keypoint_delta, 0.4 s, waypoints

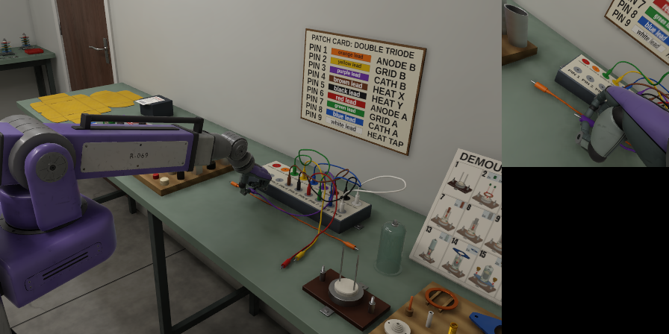R 6 680 1228, -10 99 7, 75 4 66, 0, tips 18 37 103, 19 59 103, 7 32 70, -8 29 64, -17 31 56. Base. Camera 708, 0 43 90, 100 -1 0

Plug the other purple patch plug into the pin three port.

R498464499535504499539498507t500506497i501495498m500500500r500500499l501500500
